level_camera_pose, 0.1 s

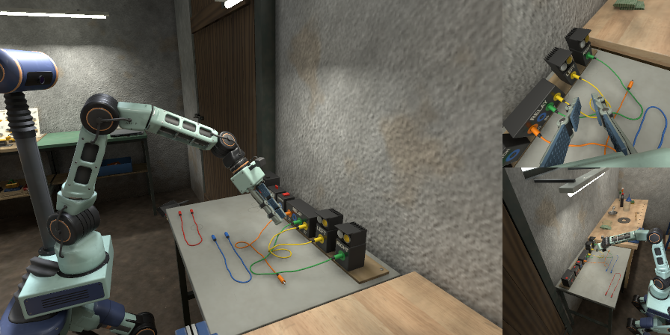R 72 436 863, 59 77 -24, -39 1 -92, 28. Base. Camera 559, -1 30 95, 100 3 0
R518609466559577476461501408028 B500500500

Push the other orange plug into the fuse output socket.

R517610453548577458434500425028
